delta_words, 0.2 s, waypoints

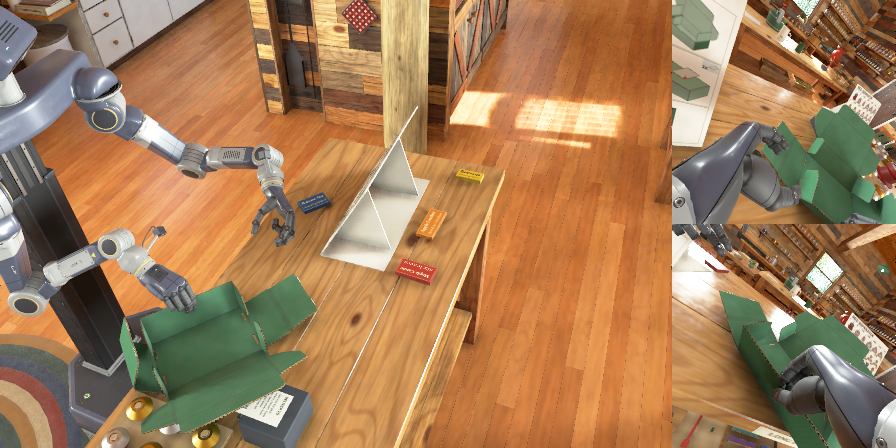R -470 1113 979, 25 96 -15, 81 -29 -50, 0, tips 21 41 125, 21 55 124, 5 47 120, -10 40 66, -22 39 59. L -267 1018 1127, -47 36 -80, -88 -24 41, 54, tips 15 -13 124, 24 -81 125, 6 -82 125, -10 -40 66, -22 -39 60. Base. Camera 1169, -6 66 75, 100 9 0

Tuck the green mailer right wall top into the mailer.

R away 15 ccw 4t498520492i499488495m500489492r500501501l501500500 L left 1 tipaway 0 open 1t500500500i500500500m500500500l500500500 B500500500
